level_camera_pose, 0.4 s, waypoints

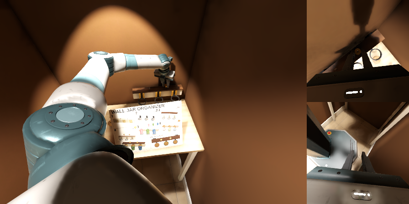R 218 949 -123, -24 81 54, 85 -10 52, 30. L 92 630 782, 15 93 34, 92 0 -40, 25. Base. Head 48 46. Camera 1651, 0 72 69, 100 0 0
R555737219476581554585490552030 L523657445515593534592500460025 B500500500 E500500

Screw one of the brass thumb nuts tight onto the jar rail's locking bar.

L523659445515593534591500459021
